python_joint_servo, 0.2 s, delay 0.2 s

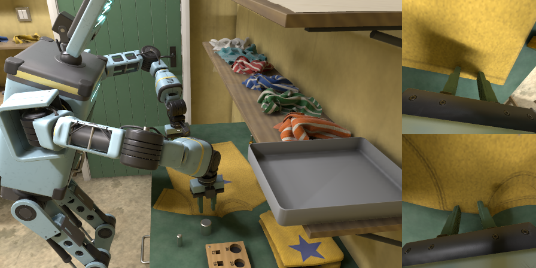R joints 116 34 -124 88 -85 58 -49, 529 -233 822, 1 0 -100, 98 19 1, 35. L joints 116 38 -124 107 -96 59 -9, 445 202 820, 0 0 -100, -98 -19 0, 35. Torso joints 448. Base. Camera 411 -1126 1600, 9 88 -47, 99 -11 0
right.servo_j([2.021, 0.600, -2.165, 1.538, -1.488, 1.017, -0.860])
right.gripper.move(0.035)
left.servo_j([2.028, 0.664, -2.168, 1.874, -1.683, 1.032, -0.162])
left.gripper.move(0.035)
torso.move(0.448)
base.move(0.000, 0.000, 0.000)

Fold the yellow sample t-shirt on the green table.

right.servo_j([2.014, 0.598, -2.166, 1.534, -1.491, 1.012, -0.860])
left.servo_j([2.021, 0.661, -2.169, 1.868, -1.688, 1.027, -0.162])
